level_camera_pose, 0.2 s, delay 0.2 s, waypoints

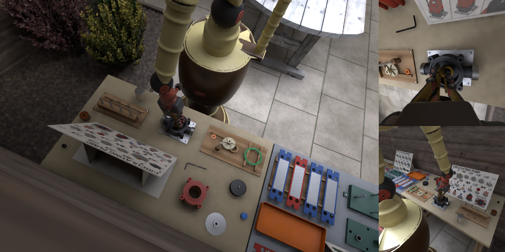R 29 893 425, 26 96 -12, -88 29 37, 6. Base. Camera 1756, 8 91 42, 100 -8 0
R507723356526596488412529537006 B500500500

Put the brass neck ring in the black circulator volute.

R507726356526596488412529538000 B501500500
